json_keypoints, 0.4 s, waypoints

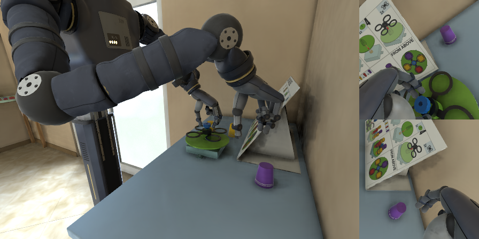R 601 -86 183, 0 1 -100, 64 77 1, 60, tips 15 10 124, 24 84 125, 6 84 125, -10 40 66, -21 39 59. L 420 114 111, 0 -1 -100, -100 -10 0, 37, tips 15 -21 124, 24 -73 125, 6 -72 125, -10 -41 66, -21 -39 60. Base. Camera 634 -495 336, -46 83 -30, 88 47 -4
{"right": {"points": [600.6, -87.1, 303.1, 575.2, -116.8, 182.9, 626.4, -55.8, 183.3], "thumb": [14.9, 9.7, 124.3], "index": [23.7, 84.5, 125.3], "middle": [6.4, 84.2, 125.2], "ring": [-9.9, 40.1, 66.2], "little": [-21.0, 39.3, 59.3]}, "left": {"points": [420.2, 114.9, 230.8, 392.1, 110.9, 110.8, 448.7, 116.3, 110.8], "thumb": [14.8, -20.6, 124.3], "index": [23.8, -72.6, 125.4], "middle": [5.9, -72.5, 125.0], "ring": [-9.8, -40.7, 65.7], "little": [-21.4, -38.7, 59.6]}, "base": [0.0, 0.0, 0.000]}

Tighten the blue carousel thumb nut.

{"right": {"points": [600.4, -86.4, 303.1, 574.9, -116.3, 182.9, 626.3, -55.1, 183.4], "thumb": [15.0, 10.0, 124.3], "index": [23.7, 85.1, 125.2], "middle": [6.4, 84.3, 125.2], "ring": [-10.0, 40.0, 65.9], "little": [-21.5, 39.3, 58.6]}, "left": {"points": [419.9, 114.7, 230.2, 396.5, 112.1, 110.3, 442.8, 116.4, 110.2], "thumb": [14.8, -25.7, 124.3], "index": [23.8, -67.6, 125.4], "middle": [5.9, -68.5, 125.0], "ring": [-9.9, -40.8, 65.2], "little": [-21.1, -38.7, 59.7]}}
